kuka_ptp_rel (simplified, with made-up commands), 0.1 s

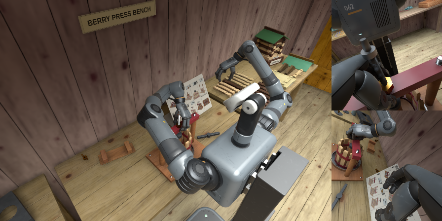R joints 2 81 40 106 114 -102 -27, 427 -439 402, 0 0 -100, 62 78 0, 47, tips 17 15 124, 26 79 125, 6 78 124, -13 40 66. L joints 107 21 -104 66 -37 107 65, 415 -37 257, -1 36 -93, 100 1 -1, 32, tips 16 -22 124, 26 -70 125, 6 -70 125, -14 -43 57. Torso joints 723. Base. Camera -131 520 1057, 58 -49 -66, -66 -76 -1

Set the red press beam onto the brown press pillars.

R: PTP_REL {A1 0.03, A2 0.03, A3 -0.05, A4 0.01, A5 0.01, A6 0.03, A7 0.03}
R: GRIP(47.0)
L: PTP_REL {A1 -0.10, A2 0.04, A3 -0.05, A4 0.10, A5 -0.08, A6 -0.12, A7 -0.04}
L: GRIP(17.0)
L: SET_thumb({thumb_x -1.5, thumb_y 3.6, thumb_z 1.6})
L: SET_index({index_x -0.1, index_y -2.3, index_z 0.3})
L: SET_middle({middle_x 0.0, middle_y -0.9, middle_z 0.7})
